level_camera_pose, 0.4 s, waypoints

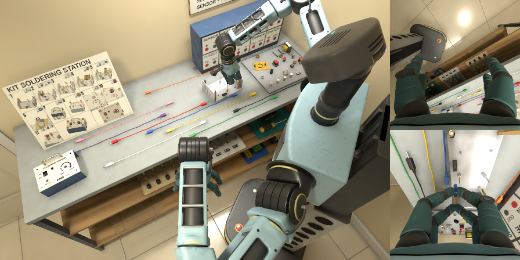R 125 868 833, 19 97 11, -48 -1 88, 0, tips 19 -7 130, 19 9 131, -19 5 130, -19 -5 130. L -32 747 282, -1 100 0, -99 -1 14, 112, tips 19 66 131, 19 -66 131, -19 -66 131, -19 66 131. Base. Camera 963, -4 84 54, 100 5 0
R531717458519597511452499588000t500500500i500500500m500500500r500500500 L492687321499600500401499514112t500500500i500500500m500500500r500500500 B500500500

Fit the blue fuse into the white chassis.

R526727456517598511451499587001t500522487i500464473m500468476r500532476
